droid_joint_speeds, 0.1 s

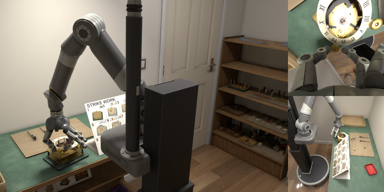R joints -56 29 -24 125 14 35 124, 417 244 120, 1 0 -100, -48 -88 0, 34, tips 0 -30 176, 30 125 157, 0 27 178, -30 124 157. Torso joints 850. Base. Camera -746 699 842, 71 -61 -35, -65 -76 3

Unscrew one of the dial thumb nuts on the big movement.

[0.00, 0.00, 0.00, 0.00, 0.00, 0.00, 0.00, 0.84, 0.000, 0.000, 0.000, 0.000, 0.000, 0.000, 0.000, 0.000, 0.000, 0.000, 0.000, 0.000, 0.000, 0.000, 0.000, 0.00]
